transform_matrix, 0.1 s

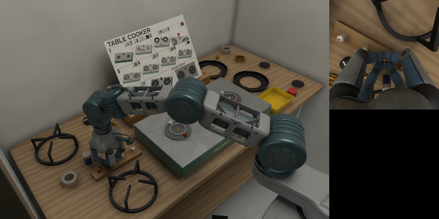R 673 311 38, 0 0 -100, 26 97 0, 7, tips 0 -12 157, 13 0 157, 0 14 157, -13 0 157. Base. Camera 24 579 832, 60 -49 -64, -64 -76 -2
matrix: -0.965 0.261 0.001 0.673 0.261 0.965 -0.003 0.311 -0.002 -0.002 -1.000 0.038; gripper: 0.007; thumb: 0.000 -0.012 0.157; index: 0.013 0.000 0.157; middle: 0.000 0.014 0.157; ring: -0.013 0.000 0.157
base: 0.000 0.000 0.000

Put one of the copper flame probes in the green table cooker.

matrix: -0.965 0.261 0.001 0.673 0.261 0.965 -0.003 0.311 -0.002 -0.002 -1.000 0.039; gripper: 0.000; thumb: 0.000 0.007 0.145; index: -0.016 0.000 0.137; middle: 0.000 -0.014 0.138; ring: 0.016 0.000 0.137
